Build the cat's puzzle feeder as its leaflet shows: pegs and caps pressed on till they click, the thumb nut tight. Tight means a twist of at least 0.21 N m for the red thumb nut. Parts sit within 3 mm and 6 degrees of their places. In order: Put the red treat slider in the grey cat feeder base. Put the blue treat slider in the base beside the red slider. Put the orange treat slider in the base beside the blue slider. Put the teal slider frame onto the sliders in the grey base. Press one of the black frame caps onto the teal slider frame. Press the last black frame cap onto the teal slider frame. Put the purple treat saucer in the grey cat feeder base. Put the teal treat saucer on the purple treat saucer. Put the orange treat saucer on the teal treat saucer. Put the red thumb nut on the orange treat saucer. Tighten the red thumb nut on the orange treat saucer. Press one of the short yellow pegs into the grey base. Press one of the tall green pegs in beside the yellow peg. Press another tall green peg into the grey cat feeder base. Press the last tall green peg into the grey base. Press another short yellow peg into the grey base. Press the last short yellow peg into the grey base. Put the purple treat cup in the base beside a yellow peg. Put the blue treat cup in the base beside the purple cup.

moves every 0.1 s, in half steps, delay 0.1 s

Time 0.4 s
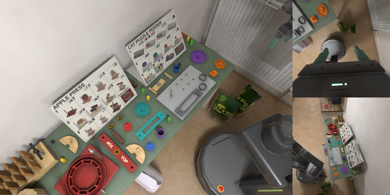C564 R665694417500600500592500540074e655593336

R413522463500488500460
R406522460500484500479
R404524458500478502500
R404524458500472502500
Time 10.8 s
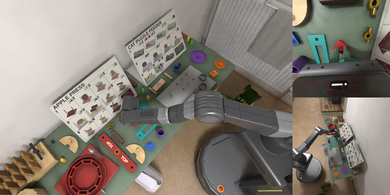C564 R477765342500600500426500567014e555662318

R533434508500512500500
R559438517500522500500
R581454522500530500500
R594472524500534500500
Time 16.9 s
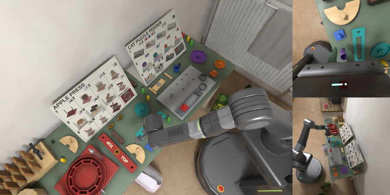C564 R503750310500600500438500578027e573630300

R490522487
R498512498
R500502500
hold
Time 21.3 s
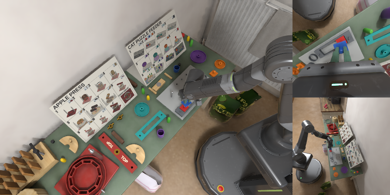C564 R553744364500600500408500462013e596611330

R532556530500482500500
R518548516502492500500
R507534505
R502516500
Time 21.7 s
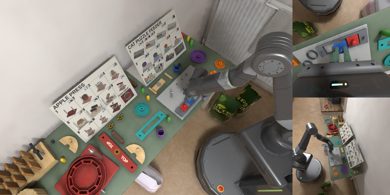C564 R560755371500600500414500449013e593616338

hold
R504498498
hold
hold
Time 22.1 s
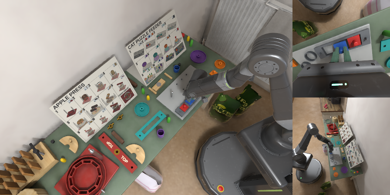C564 R561758371500600500414500449013e591618339

hold
R502502500500498500500
R502508500
R502510500
R502508500
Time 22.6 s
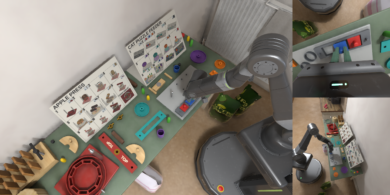C564 R560759371500600500415500448013e590618339

R502510500
R502514500
R502512500
R502510500
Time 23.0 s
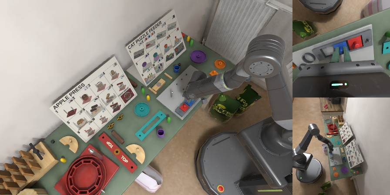C564 R560762371500600500415500448013e589620340

hold
hold
R502502500500500500514
R502502500500500500511
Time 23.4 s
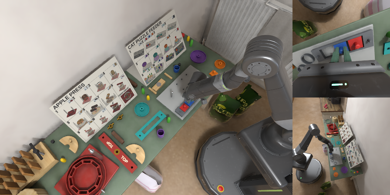C564 R560762371500600500415500448013e588621340

hold
hold
R502490498
R502472498
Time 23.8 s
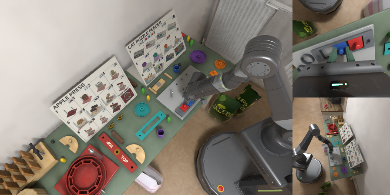C564 R560763371500600500415500448024e588621340

R507456505
R516448514500502500500
R533452534498510500500
R552466558500520500500
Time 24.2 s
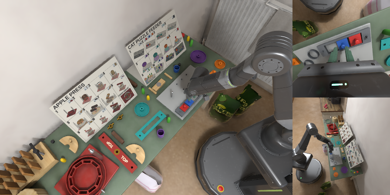C564 R562753374500600500414500449024e593616339

R566482572500526500500
R570492578500530500500
R571494580500530500500
R573496579500530500500
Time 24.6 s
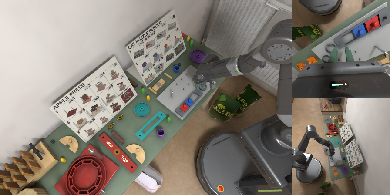C564 R576750390500600499405500468024e603613347

R573496579502532500500
R573496579502532500500
R573496579502530500500
R571498580500530500500
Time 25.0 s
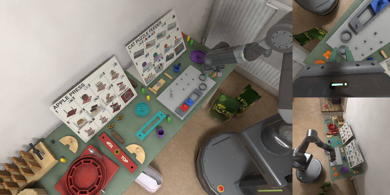C564 R592749408499600500400499492024e611614358

R566502572500526498500
R556510563502520498500
R540518543502512500500
R521522524
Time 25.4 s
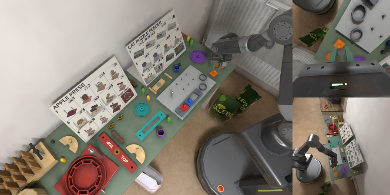C564 R605751423500600500400500510024e619617369

R509520507
hold
R500500498
hold
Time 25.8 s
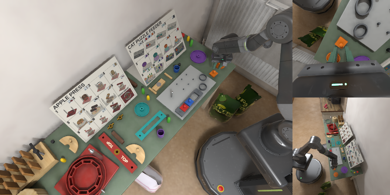C564 R607754425500600500401500510024e619620373

R500500500500502500500
hold
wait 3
R499498496
hold
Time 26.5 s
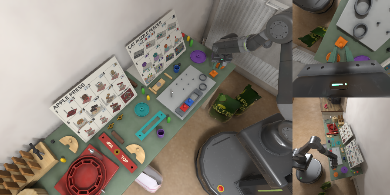C564 R607754426500600500401500511024e619620373

hold
hold
R500506498
R502516498
R502526498
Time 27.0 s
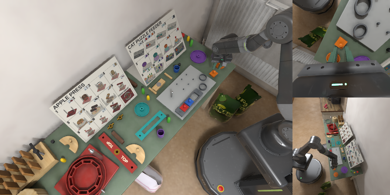C564 R607755425500600500401500511024e619621373

R502532498
R502534498
R502532500
R502524500
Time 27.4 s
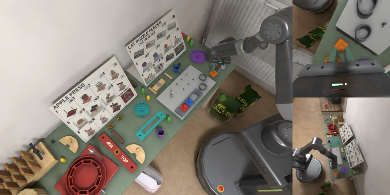C564 R607762425500600500401500511024e617625376

R500518498500498500476
R500510498
R500506498
hold
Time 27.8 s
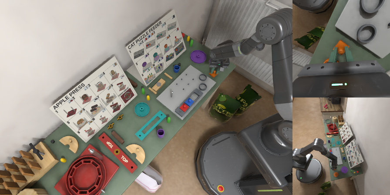C564 R607766425500600500401500510014e615628379

hold
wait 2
R502484498
R499466496
R490446485
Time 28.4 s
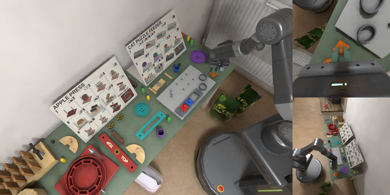C564 R607765425500600500401500510014e616627378

R476438469
R457446449500498500500
R441464431500496500500
R434480422500496500500
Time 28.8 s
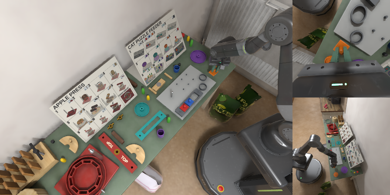C564 R602754419500600500400500510014e616618368

R433490420500496500500
R433496420498496500500
R433498418498496500500
R433500418500496500500
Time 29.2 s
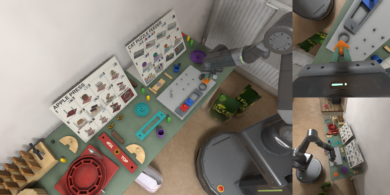C564 R587751401500600500400500506014e608614356

R436502422500496502500
R445512432498496502500
R457522449
R474528471
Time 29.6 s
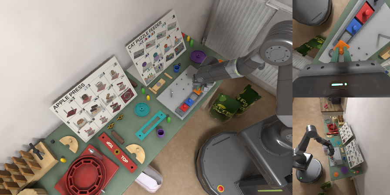C564 R573752384500600500400500503014e600614346

R490526487
R499514496
R502502500
hold
